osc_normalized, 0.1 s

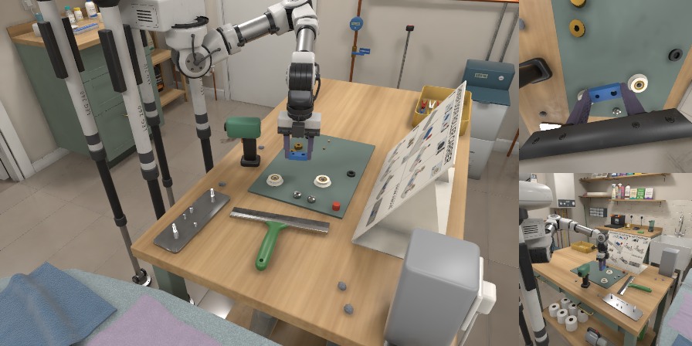R 633 -69 80, 0 0 -100, 95 32 0, 51. Base. Camera 964 -861 628, -41 70 -58, 88 48 -3

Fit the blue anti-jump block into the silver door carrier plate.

[0.001, -0.119, 0.001, 0.001, 0.001, 0.126, 0.26, 0.000, 0.000, 0.000]
